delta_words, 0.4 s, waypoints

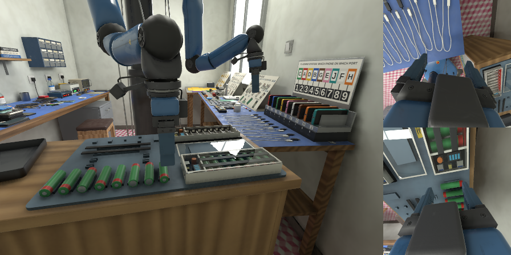R -55 177 350, 0 100 1, 20 1 -98, 71. L 289 94 803, 12 99 -9, -33 -4 -94, 94. Base. Camera 1102, 0 33 94, 100 -1 0

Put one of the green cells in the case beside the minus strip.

R left 7 down 4 near 12 tipaway 0 L right 0 B500500500
